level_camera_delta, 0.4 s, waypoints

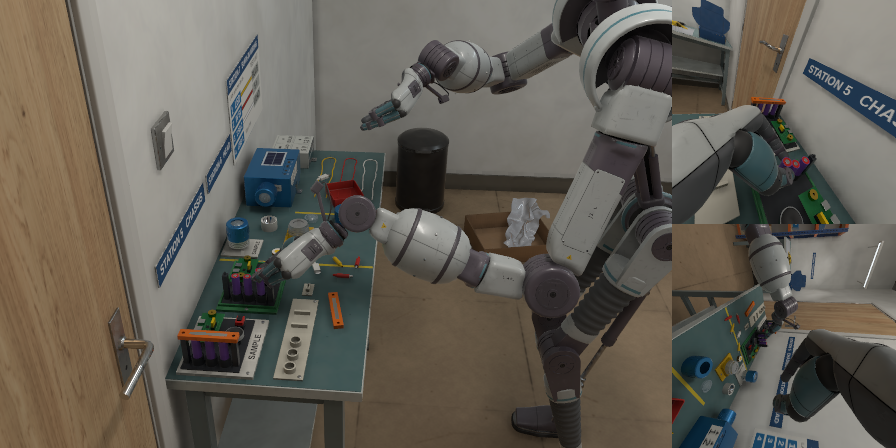R 76 734 1698, -85 53 3, -10 -10 -99, 12, tips 21 35 153, 23 81 154, 9 54 92. L -174 917 1285, -72 63 29, 34 -4 94, 4, tips 22 -40 153, 24 -73 155, 9 -55 80. Base. Camera 1807, 0 52 85, 100 1 0

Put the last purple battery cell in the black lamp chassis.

R500500500500500500499t500500500i500500500m500500500 L500507500500500500496t502487496i502513496m500500500
